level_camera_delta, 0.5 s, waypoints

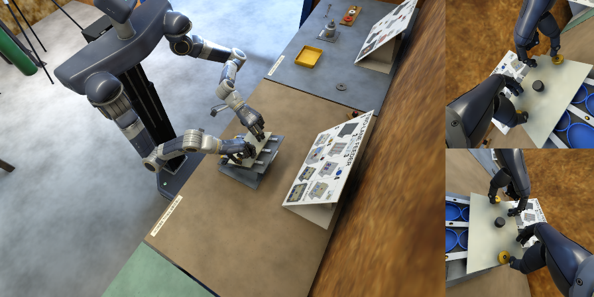R 9 843 474, 43 86 -28, 86 -31 40, 40, tips 20 23 124, 23 77 125, 7 77 125, -10 40 66, -21 39 59. L 65 858 595, 41 87 -27, -44 45 78, 44, tips 12 -18 124, 24 -78 125, 6 -77 125, -10 -40 66, -21 -39 60. Base. Camera 1008, -8 84 53, 100 10 0

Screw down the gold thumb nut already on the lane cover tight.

R480520512501500501509t498492500r500500500l500500500 L512504526501499500503t501503501i500500500r500500500l500500500 B500500500
